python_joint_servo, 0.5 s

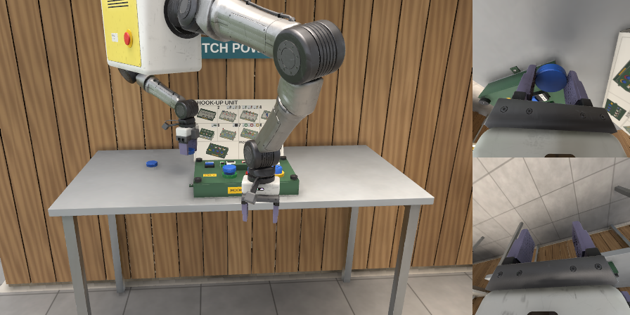R joints -13 83 -66 125 16 -44 29, 93 -410 133, 0 0 -100, -73 68 0, 67. L joints 26 55 -85 119 33 -69 9, 249 249 111, 0 0 -100, 90 43 0, 50. Torso joints 601. Base. Camera -502 -1114 614, 56 76 -33, 81 -59 0
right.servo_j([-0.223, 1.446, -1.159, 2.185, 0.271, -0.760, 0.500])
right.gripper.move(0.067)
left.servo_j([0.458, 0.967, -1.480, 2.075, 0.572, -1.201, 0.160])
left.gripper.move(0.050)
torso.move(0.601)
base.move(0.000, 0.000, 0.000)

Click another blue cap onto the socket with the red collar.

right.servo_j([-0.224, 1.446, -1.160, 2.185, 0.271, -0.759, 0.500])
left.servo_j([0.431, 0.573, -1.277, 1.955, 0.574, -1.537, 0.805])
left.gripper.move(0.040)
